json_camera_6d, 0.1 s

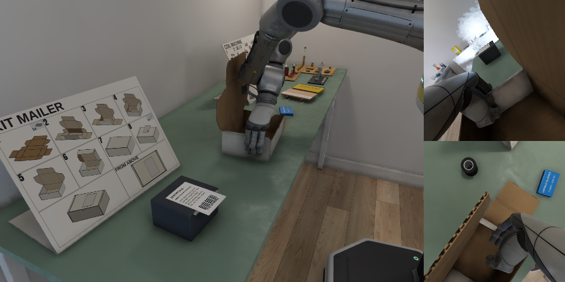R 171 -119 1140, -40 82 -42, 21 53 83, 27, tips 15 29 134, 25 72 136, 7 72 135, -11 73 131. L 132 25 993, -1 91 41, 38 -37 85, 5, tips 17 -42 132, 25 -62 134, 7 -63 134, -11 -63 131. Base. Camera 1282, 0 -89 -45
{"right": {"position": [0.171, -0.119, 1.140], "rotation": [-0.895, -0.241, 0.376, 0.206, 0.526, 0.825], "gripper": 0.027, "thumb": [0.015, 0.029, 0.134], "index": [0.025, 0.072, 0.136], "middle": [0.007, 0.072, 0.135], "ring": [-0.011, 0.073, 0.131]}, "left": {"position": [0.132, 0.025, 0.993], "rotation": [-0.927, -0.163, 0.338, 0.375, -0.371, 0.849], "gripper": 0.005, "thumb": [0.017, -0.042, 0.132], "index": [0.025, -0.062, 0.134], "middle": [0.007, -0.063, 0.134], "ring": [-0.011, -0.063, 0.131]}, "base": [0.000, 0.000, 0.000]}

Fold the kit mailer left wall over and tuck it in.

{"right": {"position": [0.173, -0.105, 1.148], "rotation": [-0.900, -0.227, 0.372, 0.203, 0.537, 0.819], "gripper": 0.039, "thumb": [0.015, 0.029, 0.134], "index": [0.030, 0.097, 0.136], "middle": [0.007, 0.072, 0.135], "ring": [-0.015, 0.095, 0.133]}, "left": {"position": [0.131, 0.030, 0.999], "rotation": [-0.927, -0.165, 0.337, 0.374, -0.335, 0.865], "gripper": 0.000, "thumb": [0.012, -0.046, 0.131], "index": [0.024, -0.058, 0.133], "middle": [0.007, -0.060, 0.133], "ring": [-0.011, -0.060, 0.130]}, "base": [0.000, 0.000, 0.000]}
